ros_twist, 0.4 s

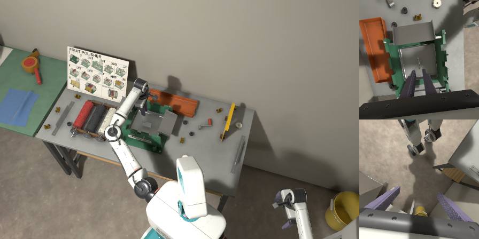R 385 -335 214, 0 0 -100, 71 70 0, 128. L 435 596 184, 0 0 -100, -93 -35 0, 22. Base. Camera -299 -193 1832, 42 31 -85, 61 -79 2

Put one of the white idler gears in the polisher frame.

right_twist: {linear: {x: 0.001, y: 0.001, z: 0.000}, angular: {x: 0.00, y: 0.00, z: 0.00}}
right_gripper: {position: 0.128}
left_twist: {linear: {x: -0.002, y: 0.000, z: -0.001}, angular: {x: 0.00, y: 0.00, z: 0.00}}
left_gripper: {position: 0.022}
cmd_vel: {linear: {x: 0.008, y: 0.000}, angular: {z: 0.259}}
